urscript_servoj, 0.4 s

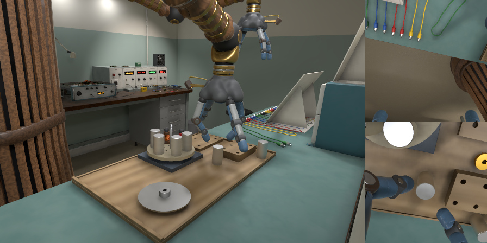R joints 41 69 -110 100 66 -76 46, 618 -139 100, -1 0 -100, 94 34 -1, 54, tips 0 -36 179, 146 0 158, 0 37 179, -146 0 158. L joints 45 72 -74 84 69 -103 145, 777 326 338, 0 0 -100, 37 -93 0, 195, tips 0 110 179, 110 0 179, 0 -110 179, -110 0 179. Torso joints 567. Camera 548 -838 330, -5 96 -26, 100 6 3
servoj([0.7186, 1.2127, -1.9149, 1.7507, 1.1453, -1.3231, 0.8015]) # right
rq_move(185) # right
set_thumb([0.000, -0.036, 0.179]) # right
set_index([0.146, 0.000, 0.158]) # right
set_middle([0.000, 0.037, 0.179]) # right
set_ring([-0.146, 0.000, 0.158]) # right
servoj([0.7883, 1.2521, -1.2900, 1.4586, 1.2104, -1.7967, 2.5332]) # left
rq_move(0) # left
set_thumb([0.000, 0.110, 0.179]) # left
set_index([0.110, 0.000, 0.179]) # left
set_middle([0.000, -0.110, 0.179]) # left
set_ring([-0.110, 0.000, 0.179]) # left
set_torso([0.567])

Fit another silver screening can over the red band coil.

servoj([0.7194, 1.2103, -1.9183, 1.7521, 1.1353, -1.3201, 0.8064]) # right
set_index([0.145, 0.000, 0.158]) # right
